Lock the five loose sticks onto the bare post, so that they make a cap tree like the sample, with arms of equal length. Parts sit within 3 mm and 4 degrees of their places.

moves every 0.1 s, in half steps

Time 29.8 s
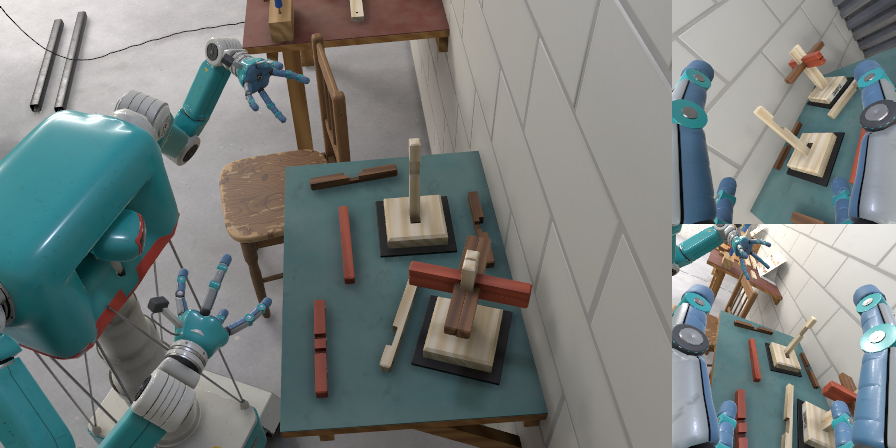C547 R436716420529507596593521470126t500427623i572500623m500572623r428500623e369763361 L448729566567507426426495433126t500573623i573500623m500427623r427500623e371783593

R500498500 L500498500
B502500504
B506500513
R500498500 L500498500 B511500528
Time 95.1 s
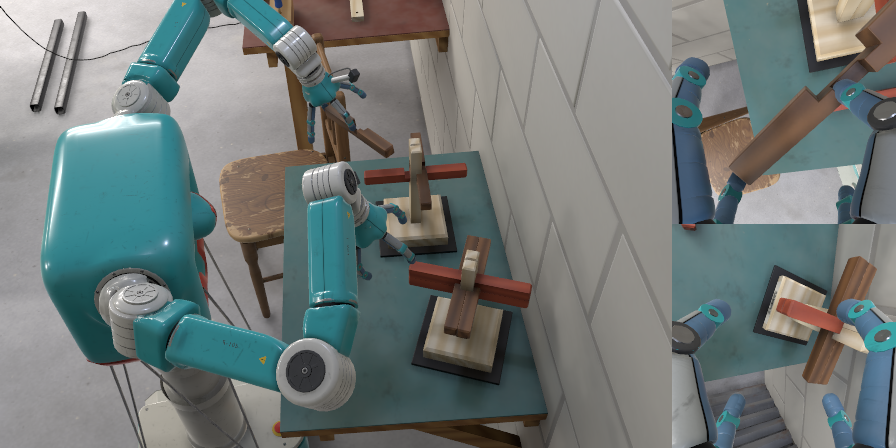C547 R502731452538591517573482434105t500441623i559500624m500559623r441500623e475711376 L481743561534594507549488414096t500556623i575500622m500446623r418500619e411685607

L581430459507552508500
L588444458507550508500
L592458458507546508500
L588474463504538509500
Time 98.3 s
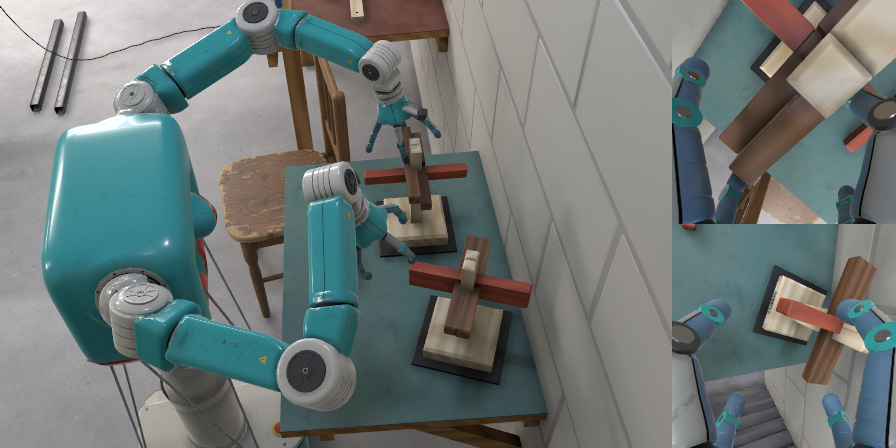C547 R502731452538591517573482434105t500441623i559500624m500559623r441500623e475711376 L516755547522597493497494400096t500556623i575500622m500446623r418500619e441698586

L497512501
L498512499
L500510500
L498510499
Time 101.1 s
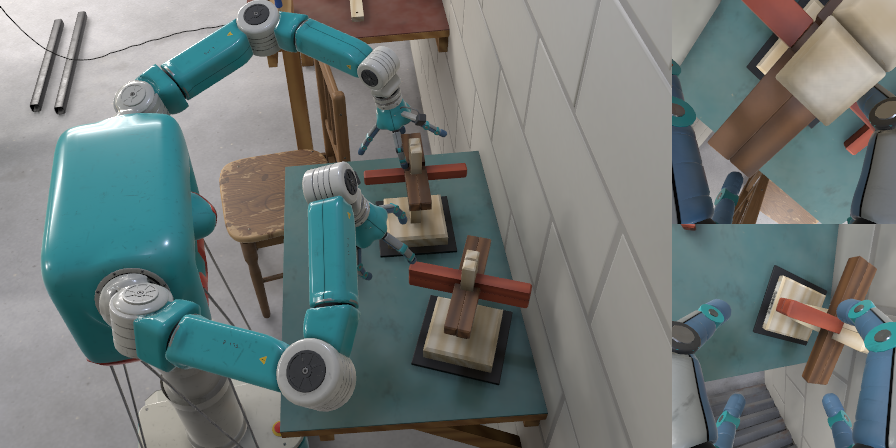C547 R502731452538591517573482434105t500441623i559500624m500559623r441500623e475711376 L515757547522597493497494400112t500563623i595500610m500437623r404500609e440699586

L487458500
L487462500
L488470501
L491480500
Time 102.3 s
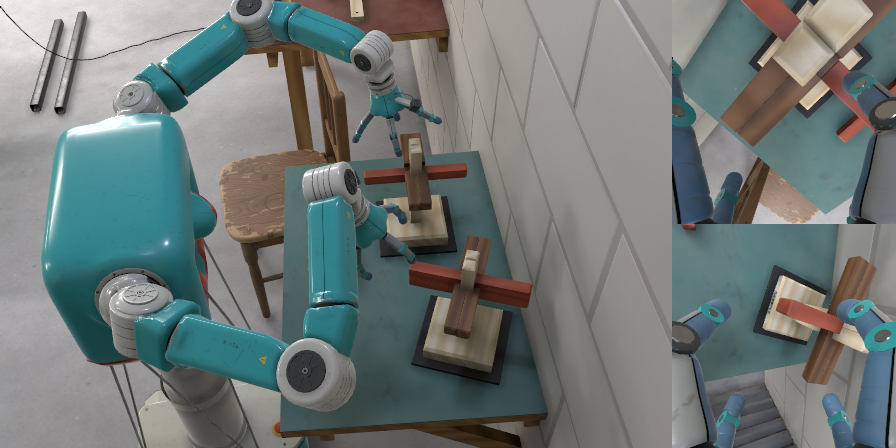C547 R502731452538591517573482434105t500441623i559500624m500559623r441500623e475711376 L512749547522597493497494400116t500565623i593500611m500435623r407500611e438694588

Lt500508500i480500512m500492500r520500512
Li485500508
hold
Lr504500502
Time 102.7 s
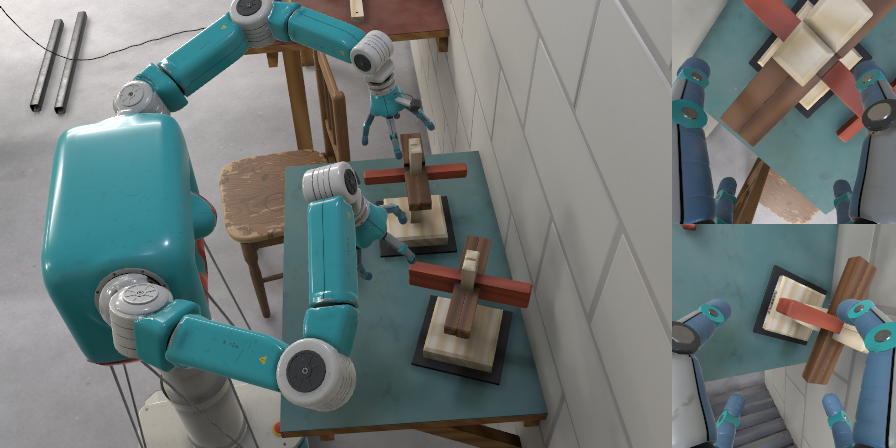C547 R502731452538591517573482434105t500441623i559500624m500559623r441500623e475711376 L512749547522597493497494400126t500573623i574500623m500427623r426500622e438694588

hold
L496498500t500495500i495500500m500504500r506500501
L488500505498498499500t500488500i487500500m500512500r513500500
L476504510495492497500t500488500
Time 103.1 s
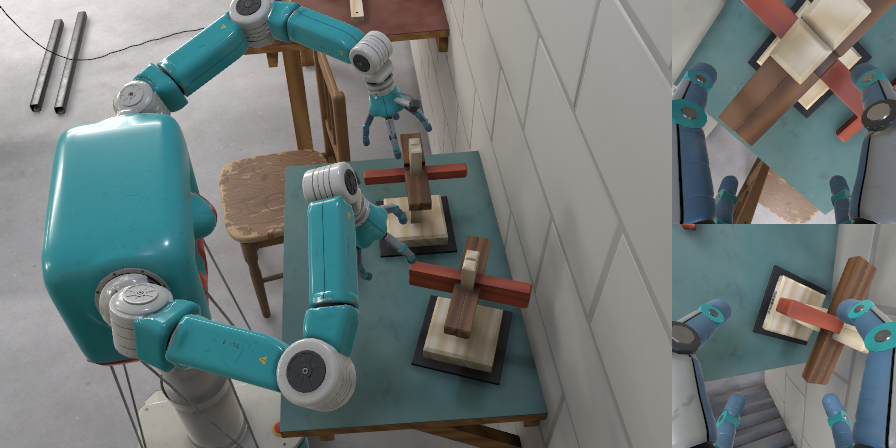C547 R502731452538591517573482434105t500441623i559500624m500559623r441500623e475711376 L512749548522597493497493400122t500568623i568500624m500432624r432500624e437694589

L456512515489486494500t500490499i489500499m500511499r510500499
L440522518485480494500t500494500i489500500m500511500r511500500
L428534521481472497500t500495500i488500500m500511500r512500500
L418548518477466501500t500495500i488500500m500512500r512500500e438510557
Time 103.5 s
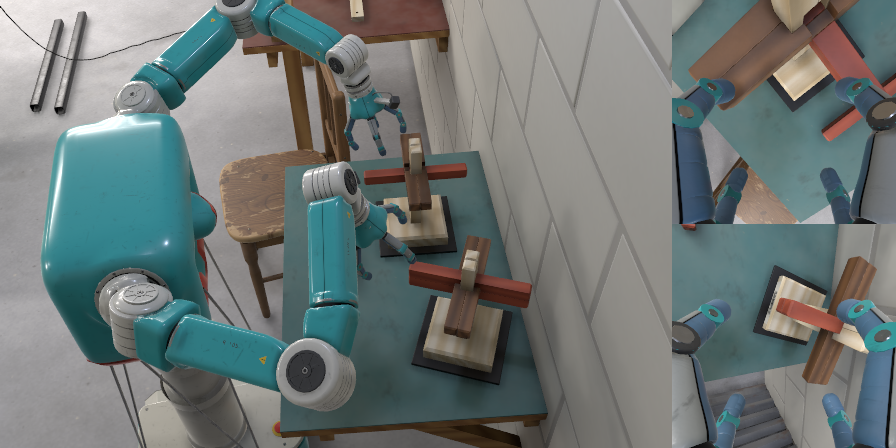C547 R502731452538591517573482434105t500441623i559500624m500559623r441500623e475711376 L499755552527595487513483402098t500557623i554500623m500446623r446500623e427696601

L421560512473464508500t500494500i488500500m500511500r512500500e445516548
L428570503474462515500t500493500i495500500m500505500r505500500
L441582491473458524500t500492500i495500500m500505500r505500500
L454586485474458532500t500491500i497500500m500504500r503500500
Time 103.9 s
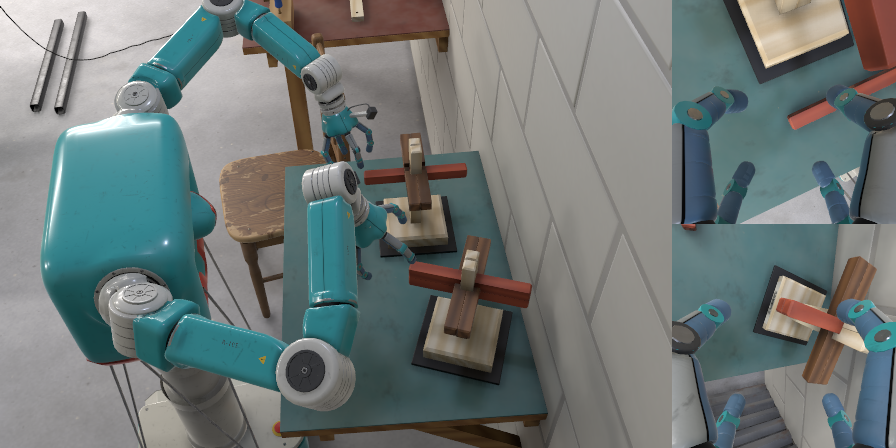C547 R502731452538591517573482434105t500441623i559500624m500559623r441500623e475711376 L484770552522594475544468416081t500549623i545500623m500455623r456500623e418701609

L467586478477464535500t500501500i494500499m500506499r506500499
L476580476482470534500t500488498i477500495m500523495r522500495
L486568479488476527500t500497500i496500500m500504500r504500500
L493552483492484519500t500483497i483500496m500517496r517500496e524530485
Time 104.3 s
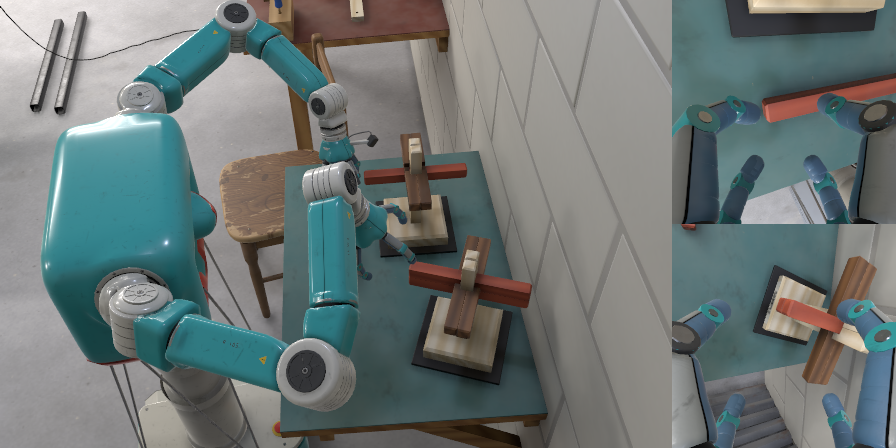C547 R502731452538591517573482434105t500441623i559500624m500559623r441500623e475711376 L478788547506594465570472434057t500540622i530500621m500469621r469500621e423711608

L495534488496492512500t500502501i511500502m500489502r489500502e517516489
L498516492498496504500
L499506497
L498500499
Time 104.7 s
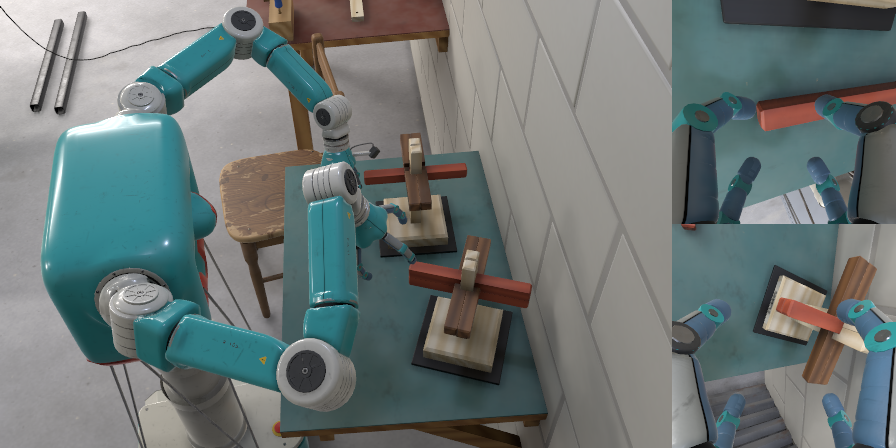C547 R502731452538591517573482434105t500441623i559500624m500559623r441500623e475711376 L478794545503593464574474438067t500541623i539500623m500461623r461500623e425714606

hold
L498496499
Lt500495500i496500500m500504500r504500500
L497500496i495500500m500505500r505500500
L498506495t500495500
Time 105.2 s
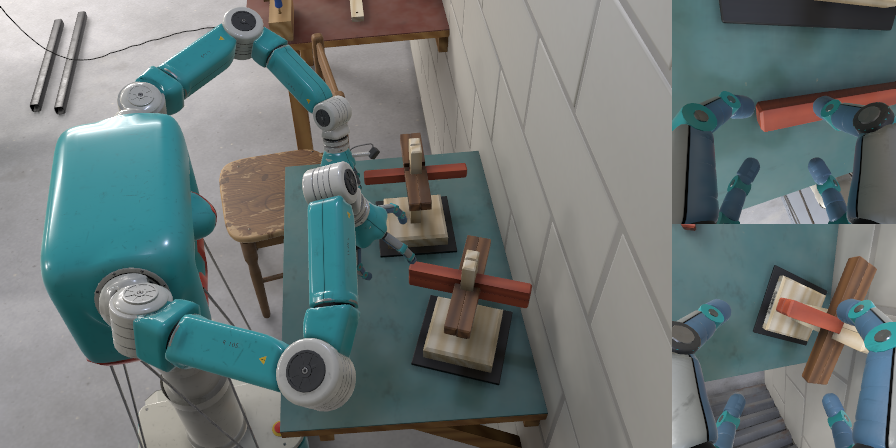C547 R502731452538591517573482434105t500441623i559500624m500559623r441500623e475711376 L478794545503593464574474438063t500538624i538500623m500462623r462500623e425714606

L498512490501500503500t500494500i495500500m500505500r505500500
L498518487t500494500i495500500m500505500r505500500
L499524486t500494500i495500500m500505500r505500500
L499528486t500494500i495500500m500505500r505500500
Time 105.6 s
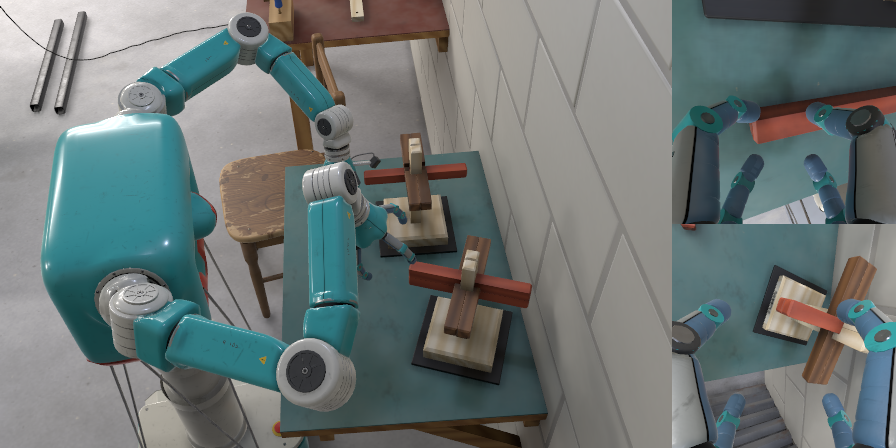C547 R502731452538591517573482434105t500441623i559500624m500559623r441500623e475711376 L478799542501593464574475438051t500531624i533500623m500467623r467500623e428716604

L499524488t500494500i495500500m500505500r505500500
L498520490t500494500i495500500m500505500r505500500
L498514495t500494500i495500500m500505500r505500500
L498508495t500494500i495500500m500505500r505500500
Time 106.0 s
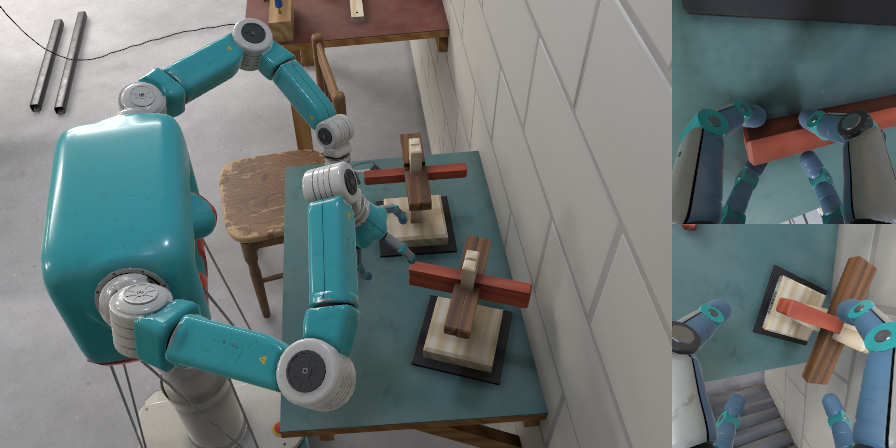C547 R502731452538591517573482434105t500441623i559500624m500559623r441500623e475711376 L478804540502593464574475438039t500524624i527500623m500472623r472500623e429720603

L499504497t500500499i495500500m500505500r505500500
L498500499i495500500m500501500r505500500
Li495500500r499500500
Lt500499500i499500500m500501500r501500500
Lt500487495i483500492m500518492r518500492
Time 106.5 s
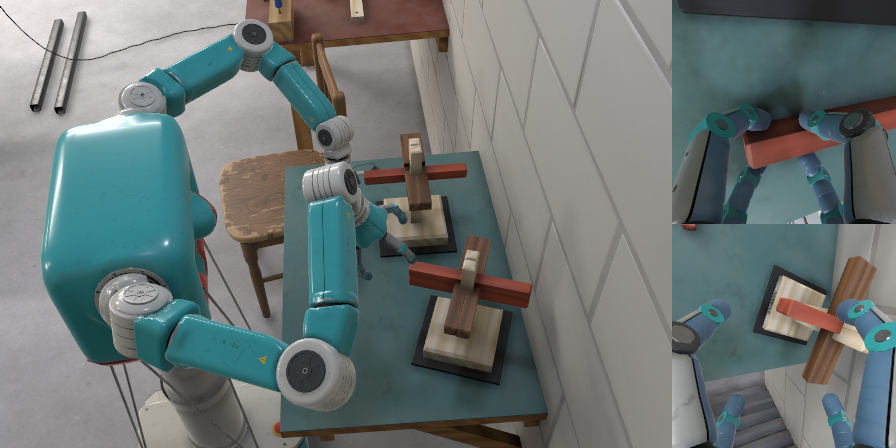C547 R502731452538591517573482434105t500441623i559500624m500559623r441500623e475711376 L478804540502593464574475438037t500525623i523500624m500474623r474500623e430720602

Lt500476488i468500480m500533481r534500480
Lt500470480i460500468m500541469r541500469
Lt500472482i461500470m500539471r539500471
hold
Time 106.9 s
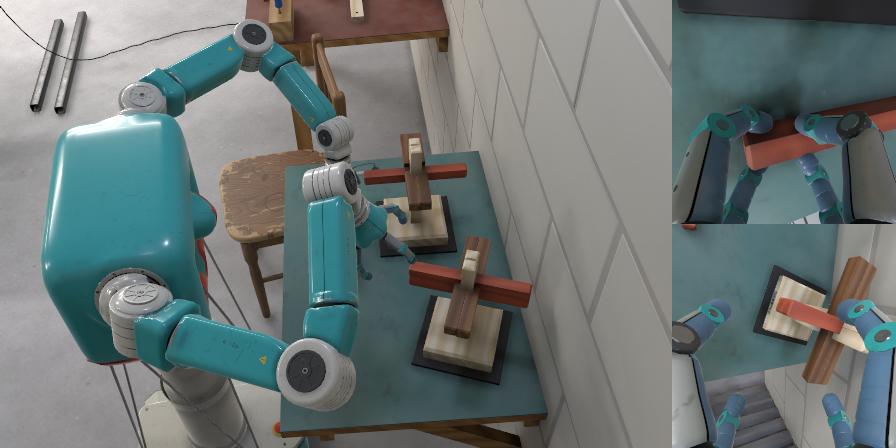C547 R502731452538591517573482434105t500441623i559500624m500559623r441500623e475711376 L478805540502593464574475438030t500521621i521500622m500477622r478500622e430720602

hold
L498490499
L498480499
L497462501500496500500
L493444501501490498500
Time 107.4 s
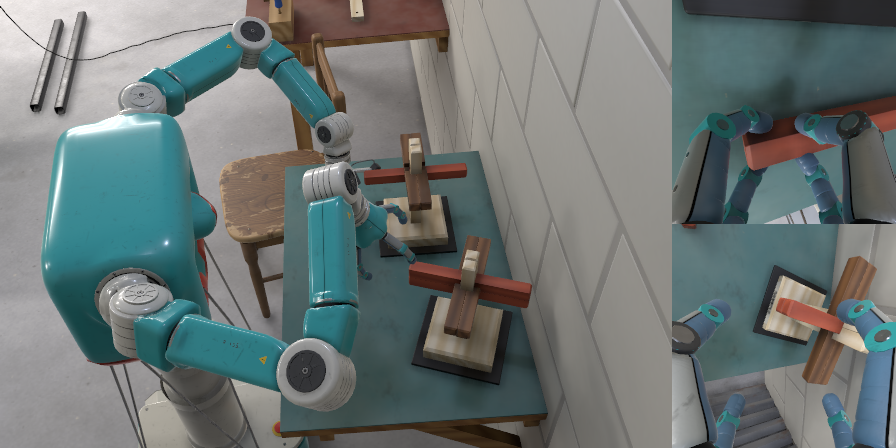C547 R502731452538591517573482434105t500441623i559500624m500559623r441500623e475711376 L478800540502593464575475439030t500521621i521500622m500477622r478500622e429718603

L486422501502482496500
L479406500502472496500
L476396499502460496500e461424518
L472392494503452495500
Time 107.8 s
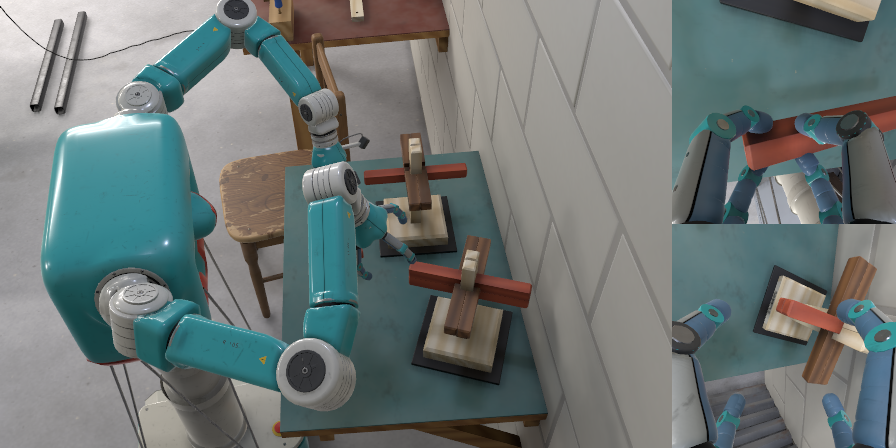C547 R502731452538591517573482434105t500441623i559500624m500559623r441500623e475711376 L474782540512594468586474455030t500521621i521500622m500477622r478500622e422704607

L470390489502444496500
L468396483499438497500
L466408479497434496500
L463422476496432498500
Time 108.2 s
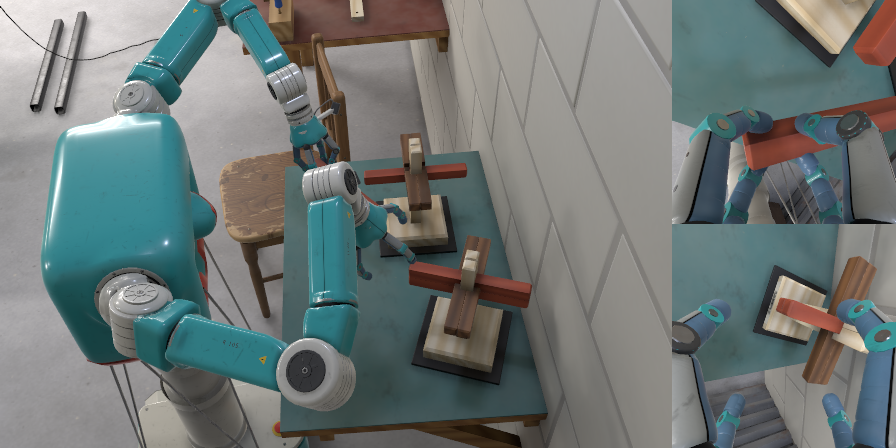C547 R502731452538591517573482434105t500441623i559500624m500559623r441500623e475711376 L467760537527594478596471497030t500521621i521500622m500477622r478500622e415690607

L461438475494430499500e494452481
L461456475493430501500e507458474
L463478476493432501500e518468471
L467494476493436501500e528476469
